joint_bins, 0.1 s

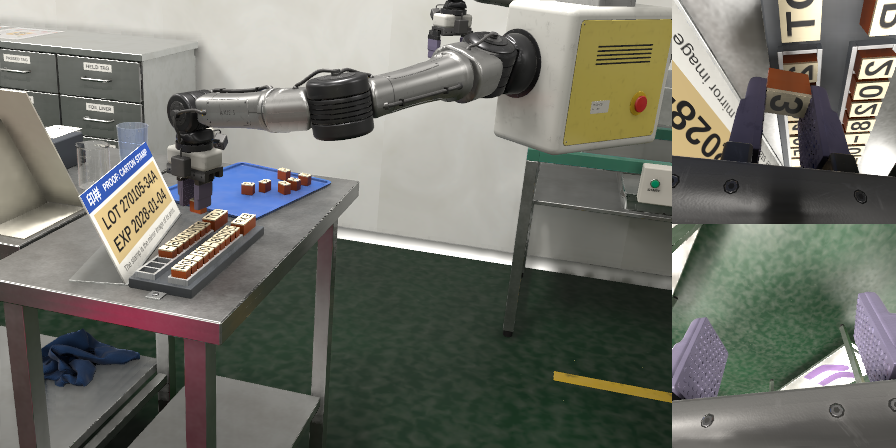R joints 102 27 -89 88 100 -96 62, 561 -108 301, 0 0 -100, 0 -100 0, 94. L joints 108 108 -116 87 85 -80 98, 252 735 92, 0 0 -100, -89 -46 0, 26. Torso joints 341. Base. Camera -1077 1242 572, 80 -50 -35, -51 -86 5

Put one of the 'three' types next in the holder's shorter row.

128 128 128 128 128 128 128 255 126 132 131 116 130 128 121 61 128 128 128 128
